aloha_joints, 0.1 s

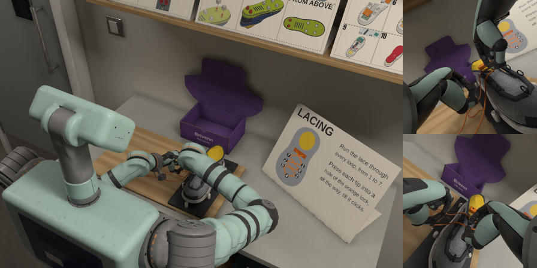R joints 58 26 -63 97 54 -93 113, 491 12 118, 0 20 -98, 100 -6 -1, 0, tips 15 31 90, 15 47 91, 5 37 62. L joints 13 12 -24 106 19 -58 50, 498 73 93, 34 -35 -87, -93 4 -38, 0, tips 16 -33 90, 16 -44 92, 6 -38 53. Torso joints 359. Base. Camera -366 -492 1150, 66 37 -65, 49 -87 0
[0.230, 0.215, -0.412, 1.854, 0.340, -1.015, 0.874, 0.00, 0.016, -0.033, 0.090, 0.016, -0.044, 0.092, 0.006, -0.038, 0.053, 1.004, 0.447, -1.105, 1.688, 0.949, -1.625, 1.965, 0.00, 0.015, 0.031, 0.090, 0.015, 0.047, 0.091, 0.005, 0.037, 0.062, 0.359, 0.000, 0.000, 0.000]

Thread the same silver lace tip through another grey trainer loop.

[0.239, 0.200, -0.437, 1.840, 0.306, -1.015, 0.904, 0.00, 0.016, -0.043, 0.085, 0.018, -0.034, 0.084, 0.006, -0.038, 0.053, 0.990, 0.434, -1.122, 1.657, 0.915, -1.588, 1.954, 0.00, 0.015, 0.033, 0.090, 0.016, 0.045, 0.091, 0.005, 0.037, 0.062, 0.359, 0.000, 0.000, 0.000]
